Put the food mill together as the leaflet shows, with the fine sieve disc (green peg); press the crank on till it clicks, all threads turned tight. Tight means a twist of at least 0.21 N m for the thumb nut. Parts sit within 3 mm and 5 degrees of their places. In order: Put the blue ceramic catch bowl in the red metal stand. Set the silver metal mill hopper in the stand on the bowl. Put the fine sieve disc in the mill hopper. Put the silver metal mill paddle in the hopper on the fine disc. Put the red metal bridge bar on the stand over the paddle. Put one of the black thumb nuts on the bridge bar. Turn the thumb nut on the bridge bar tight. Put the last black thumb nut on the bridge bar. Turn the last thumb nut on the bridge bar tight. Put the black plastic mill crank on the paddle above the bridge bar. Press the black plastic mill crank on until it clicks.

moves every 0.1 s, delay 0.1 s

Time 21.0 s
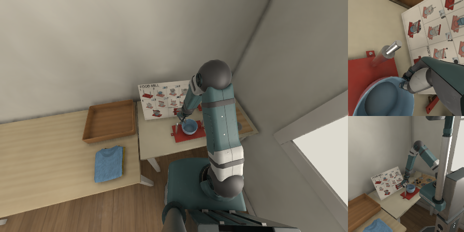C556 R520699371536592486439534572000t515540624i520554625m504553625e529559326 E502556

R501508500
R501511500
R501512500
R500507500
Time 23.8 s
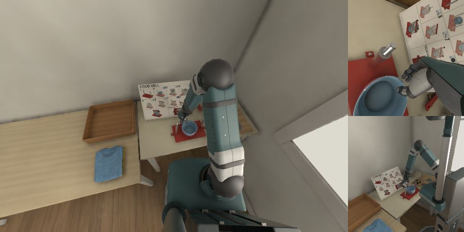C556 R522695372535592484442534574023t515528625i521566625m504566625e531557325 E502556

R540483525497542510500t500495500i500506500m500506500
R545488527496547511500t500491500i500509500m500510500
R546491525497548511500i500508500
R545493522497547511500
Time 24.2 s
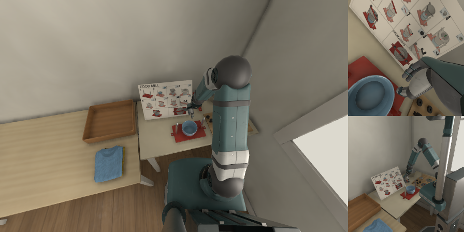C556 R535687381508594468487533593032t515524625i521571625m504571625e541554323 E502556

R543494520498546510500
R542496519498546510500
R540497517498545510500
R538497515498544509500
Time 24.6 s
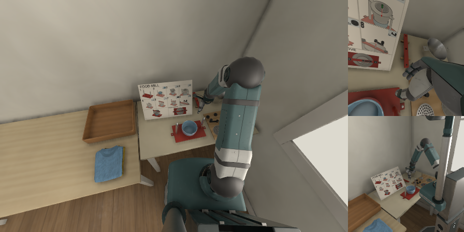C556 R552684390470591472545539580041t515519624i521575625m504575625e551556325 E502556

R536497515498543509500
R535497514498542508500
R534498513497542508500
R532498513497541508500
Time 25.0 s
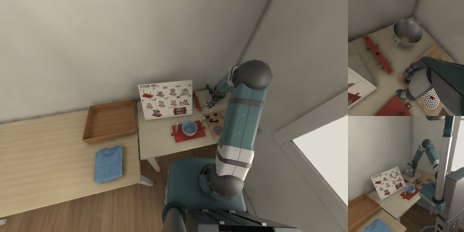C556 R566683397447585497578550537041t515519625i521575625m504576625e559560327 E502556

R531499513497541507500
R530499514498541506500
R529500514498540506500
R528501515497539505500
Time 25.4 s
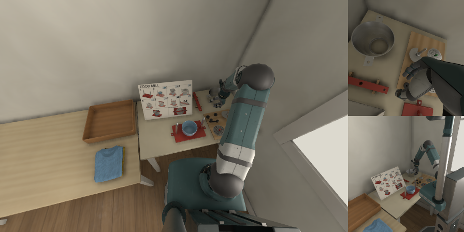C556 R579682404446579527579560484041t515519625i521575625m504576625e564564329 E502556

R528502516497539505500
R528504518497539504500
R528505521497539504500
R528509524496538503500
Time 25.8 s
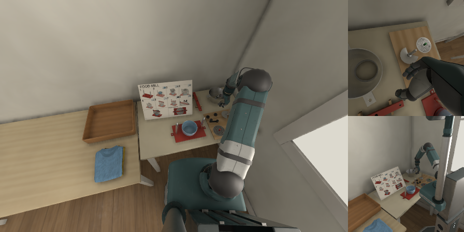C556 R592683412464578551552563442041t515519625i521575625m504576625e569572333 E502556

R528513525497536502500
R522518522498527501500
R513519517499517500500
R506512510500508500500
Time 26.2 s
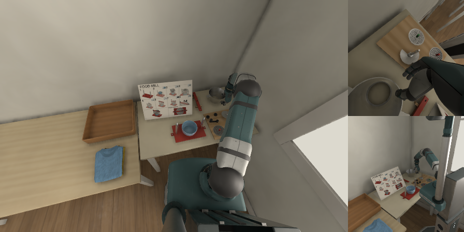C556 R605688423489580559514560421041t515519625i521575625m504576625e573589340 E502556

hold
hold
hold
R498509503
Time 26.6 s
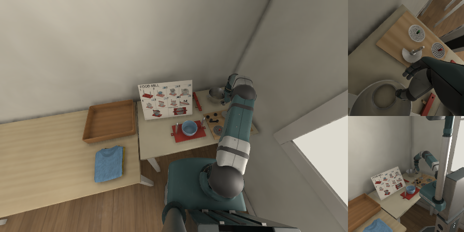C556 R606691425494580560508560420041t515519625i521575625m504576625e574595342 E502556

R496519506500499500500t500507500i500494500m500495500
R496522507i500488500m500489500
R497519506501499500500t500506500m500489500
R498517505501499500500t500505500i500494500m500495500
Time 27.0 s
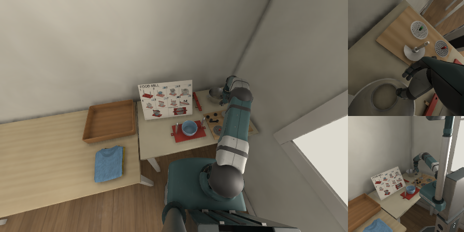C556 R605698427493580559509560420032t515523625i521569626m504571625e574601343 E502556

R499515505t500504500m500497500
R499514505500499500500t500504500
R499512504t500504499i500497499m500498500
R499507502t500501500i500499500m500500501
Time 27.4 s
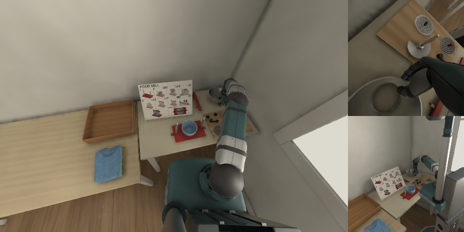C556 R605705429492580560510560421020t515528625i521563626m504564625e573609345 E502556

R500502501t500501500i500501500m500499500
hold
Rt500505500i500495500m500494500
R500500501i500495500m500495500
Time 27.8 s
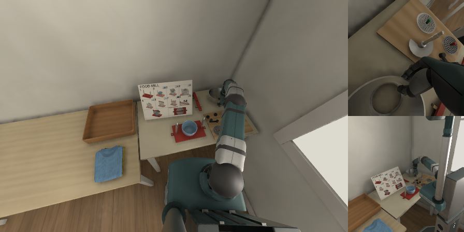C556 R604707430492580560510560421017t515531624i521563625m504563625e573612345 E502556

Rt500505500i500495500m500495500
Rt500505500i500495500m500494500
Rt500504500i500495500
Rt499505500i500494500m500494500
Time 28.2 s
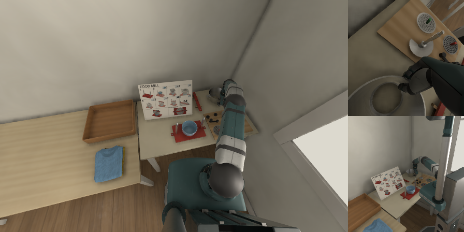C556 R604707430492580560510560421004t516536625i521556626m504555626e573612345 E502556

Rt500502499i500499499m500499499
Rt501508497i499496498m500498498
Rt502514494i499493496m500496497
Rt502517493i499491496m500494497
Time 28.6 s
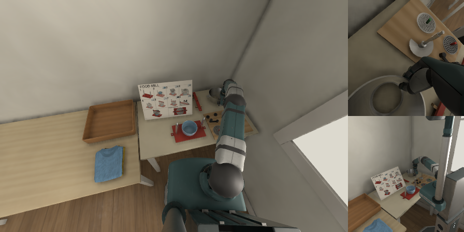C556 R604707430492580560510560421000t515539624i521553625m504554625e573612345 E502556

Ri499491496
R500498500i499490496m501494497
R500487500t502516494
R499474499500499500500m501493497
R495467492500495500500
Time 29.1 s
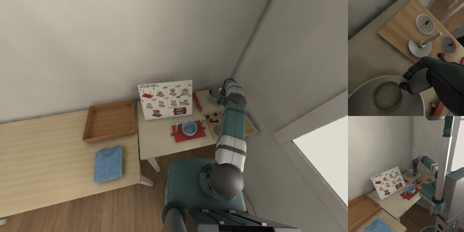C556 R604703430492580560510560421000t515540624i521553625m504553625e573611344 E502556

R489466483500488500500t501517493
R481469474501480500500m500494497
R475474470501474500500
R473479470500470500500
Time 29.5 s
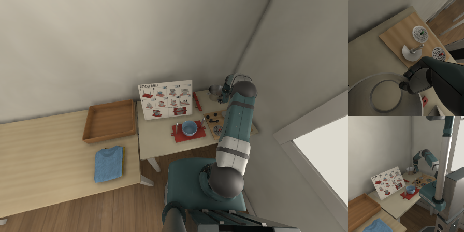C556 R598690422479580557528560425000t516539624i521553625m504553625e571590341 E502556

R473483473500469500500
R474485477500469500500
R474485479499469500500
R474486482499469500500
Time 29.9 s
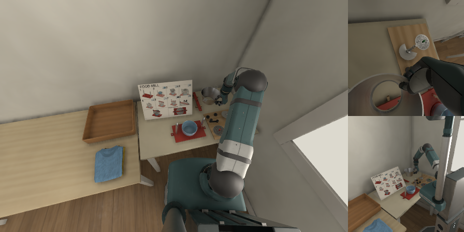C556 R585683410456580542558560446000t515540624i521553625m504553625e567572334 E502556

R474487484500468500500
R474487485500468500500
R474487486500468500500
R473488488500468500500
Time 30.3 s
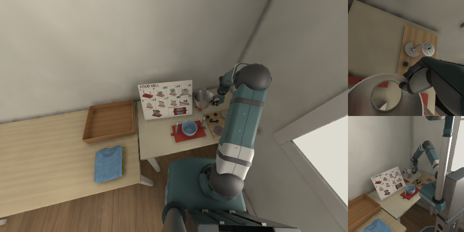C556 R573677402442580517577560478000t515540624i521553625m504553625e562564330 E502556

R473489489500467500500
R473490489500466500500
R472491488499466500500
R472491489499466500500
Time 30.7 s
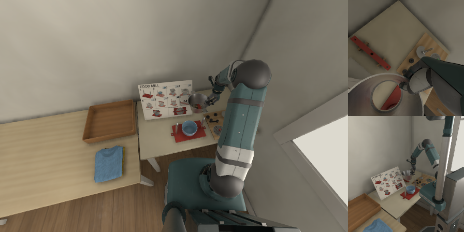C556 R561673396441580487578560518000t516540624i521553625m504553625e557559326 E502556

R471492489500466500500
R470494488500465500500
R470496486499465500500
R469498485499464500500
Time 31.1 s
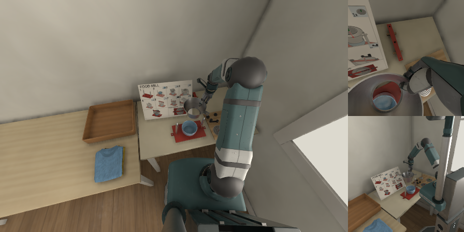C556 R548670390456580459559560555000t516540624i521553625m504553625e551556324 E502556

R469500484500463500500
R468505481500463500500
R468511479499465500500
R475516483499473500500
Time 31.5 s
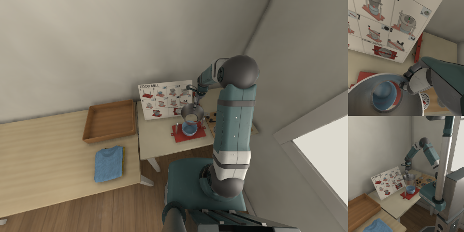C556 R536672382484580442521560577000t516540624i521553625m504553625e544554323 E502556

R485519488500482500500
R494513494500491500500
R498505498t500516494
hold
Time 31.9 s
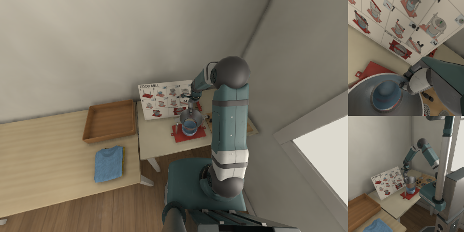C556 R530678377498580440503560580000t515540624i521553625m504553625e539555324 E502556

hold
R500499500499500500500
R500500499498499500500
R499502499498497500500
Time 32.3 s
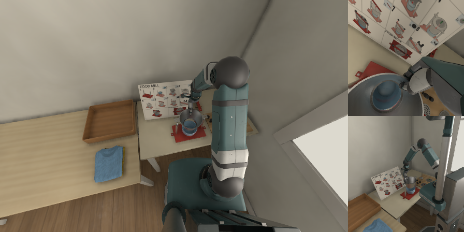C556 R530678377498580440503560580000t515540624i521553625m504553625e539555324 E502556

R499504499498496500500
R499504499497496500500
R498504499497496500500
R498503499498497500500
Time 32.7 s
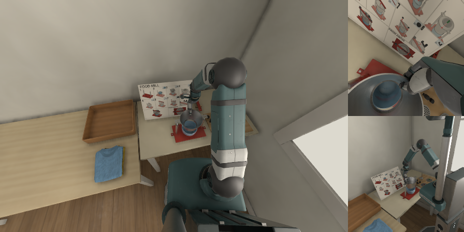C556 R530680377502578438498563578000t515540624i521553625m504553625e539557326 E502556

R499501499499498500500
hold
hold
R500500500499499500500
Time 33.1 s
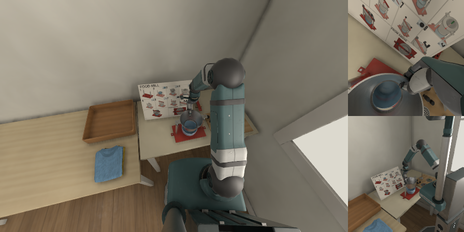C556 R529681376503578437496563578000t515540624i521553625m504553625e538558326 E502556

hold
hold
hold
hold
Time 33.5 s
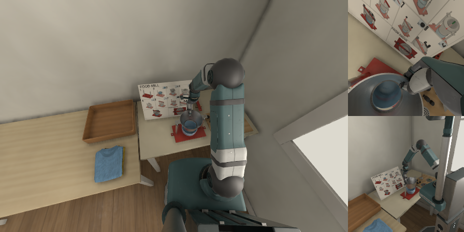C556 R529681376504577437496563577000t515540624i521553625m504553625e538558327 E502556

R501499500500499500500
hold
R500501499500500500500
R500503499
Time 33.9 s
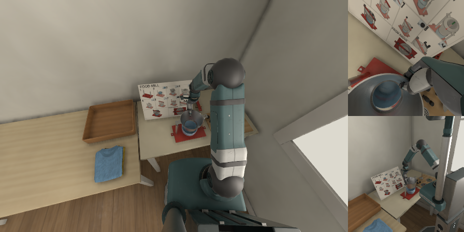C556 R530681376504578437495563578000t515539624i520553625m504553625e538558327 E502556

R500504500
R500504500
R500504500
R500504500
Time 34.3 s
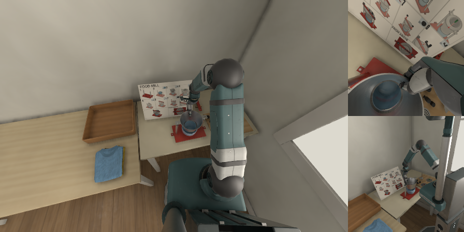C556 R530683376504578437495563578000t515540624i520553625m504553625e538559327 E502556

R500504500
R500504500
hold
hold
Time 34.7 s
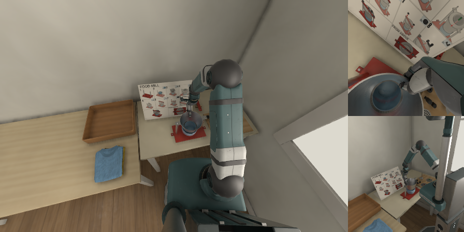C556 R530685376504578437495563578000t515540624i520553625m504553625e538560328 E502556

hold
R500503500
R500508500
R500510500
R500509500t499512496i500492497m501495498
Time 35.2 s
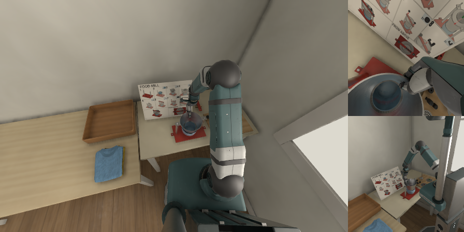C556 R530687376504578437495563578000t515540624i520553625m504553625e538561329 E502556

Rt500504499i500497499m500498499
Rt500499500i500501500m500501500
R501499500500500500500t500497500i499503500m500503500
Rt500495500i500505500m500505500
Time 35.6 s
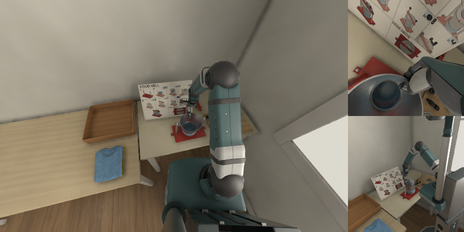C556 R530689376504578437495563578001t515538624i521555625m504554625e538562331 E502556

Rt500487500i500513500m500514500
Rt500490500m500512500
Ri500507500
hold
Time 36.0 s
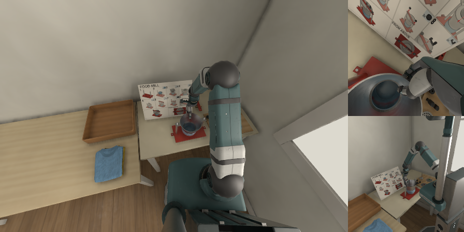C556 R530689376504578437495563578024t515527624i521566625m504566625e538562330 E502556

hold
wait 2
R499483503
R499467507
R499465508
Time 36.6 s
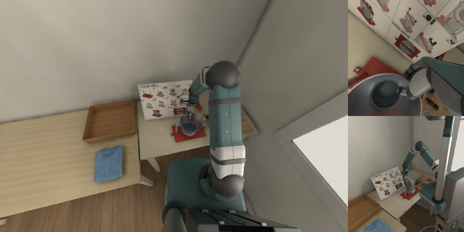C556 R530686377504578437495563577026t515526624i521567625m504568625e538561329 E502556

R500472509
R500478509
R500481508
R500489503
